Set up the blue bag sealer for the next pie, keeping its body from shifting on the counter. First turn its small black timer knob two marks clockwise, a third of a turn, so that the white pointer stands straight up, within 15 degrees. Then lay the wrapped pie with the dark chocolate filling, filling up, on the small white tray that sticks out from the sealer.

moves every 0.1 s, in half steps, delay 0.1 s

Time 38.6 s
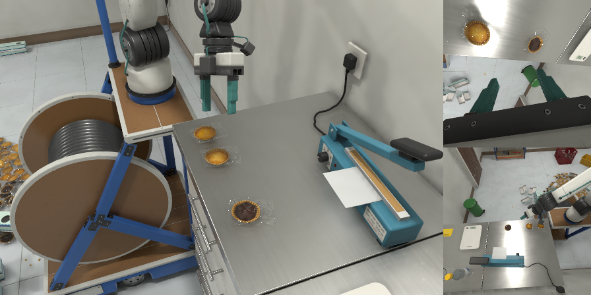C540 R494629428504590457572468438068

R555526499522506472500
R555526499523506470495
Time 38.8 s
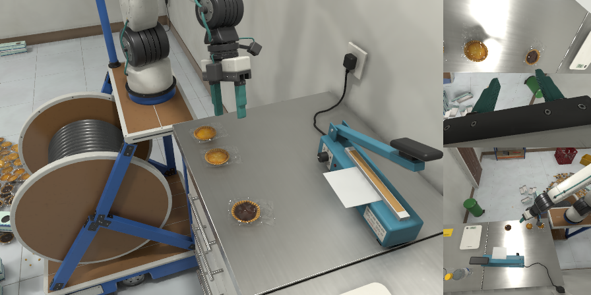C540 R501632428513593465567466434064

R557526500521506470500
R557526500521506470496
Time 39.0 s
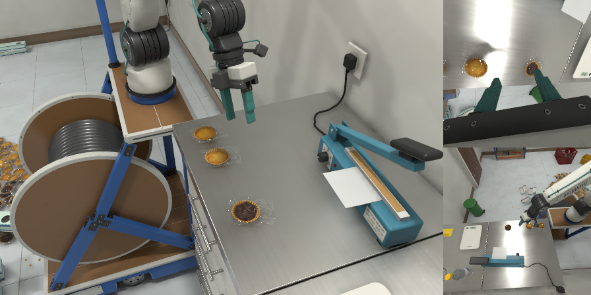C540 R505634428520593470562464430059

R555528499523504470500
R555524499523504470495
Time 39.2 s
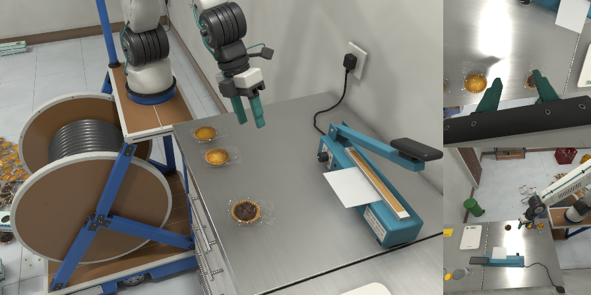C540 R512637428530593478557464426055

R555526499523506470500
R555526501521506470495
